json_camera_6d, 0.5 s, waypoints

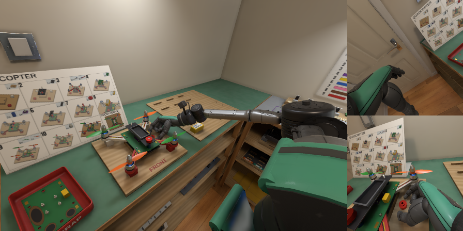R -90 90 631, -62 78 -9, -65 -44 61, 23, tips 15 21 124, 15 72 125, 6 44 75, -10 40 66, -21 39 59. L -483 164 58, -11 84 53, 70 44 -56, 96, tips 15 12 123, 21 -106 124, 4 -106 125, -13 -107 122, -28 -104 102. Base. Head -46 26. Camera 1304, 10 -85 -52
{"right": {"position": [-0.090, 0.090, 0.631], "rotation": [-0.439, -0.436, -0.786, -0.654, -0.445, 0.612], "gripper": 0.023, "thumb": [0.015, 0.021, 0.124], "index": [0.015, 0.072, 0.125], "middle": [0.006, 0.044, 0.075], "ring": [-0.010, 0.040, 0.066], "little": [-0.021, 0.039, 0.059]}, "left": {"position": [-0.483, 0.164, 0.058], "rotation": [0.702, -0.309, 0.641, 0.703, 0.441, -0.557], "gripper": 0.096, "thumb": [0.015, 0.012, 0.123], "index": [0.021, -0.106, 0.124], "middle": [0.004, -0.106, 0.125], "ring": [-0.013, -0.107, 0.122], "little": [-0.028, -0.104, 0.102]}, "base": [0.000, 0.000, 0.000], "head": [-0.798, 0.455]}

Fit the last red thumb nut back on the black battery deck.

{"right": {"position": [-0.089, 0.089, 0.631], "rotation": [-0.440, -0.436, -0.785, -0.654, -0.444, 0.613], "gripper": 0.005, "thumb": [0.016, 0.031, 0.124], "index": [0.015, 0.063, 0.125], "middle": [0.006, 0.044, 0.074], "ring": [-0.010, 0.040, 0.066], "little": [-0.021, 0.039, 0.058]}, "left": {"position": [-0.484, 0.164, 0.058], "rotation": [0.698, -0.315, 0.643, 0.709, 0.429, -0.559], "gripper": 0.096, "thumb": [0.015, 0.012, 0.123], "index": [0.021, -0.106, 0.124], "middle": [0.004, -0.106, 0.125], "ring": [-0.013, -0.107, 0.122], "little": [-0.028, -0.104, 0.102]}, "base": [0.000, 0.000, 0.000], "head": [-0.796, 0.455]}
